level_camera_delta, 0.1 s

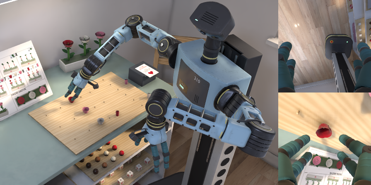R -251 1141 1455, -50 87 4, -9 -1 -100, 50, tips 18 -33 131, 19 33 131, -19 33 131, -19 -33 131. L 113 902 847, 0 100 0, -49 0 87, 112, tips 19 66 131, 19 -66 131, -19 -66 131, -19 66 131. Base. Camera 2012, 5 61 79, 100 -8 0

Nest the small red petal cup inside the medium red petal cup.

R495505500500500500495t500502500i500497500m500497500r500503500 L500500500 B500500500
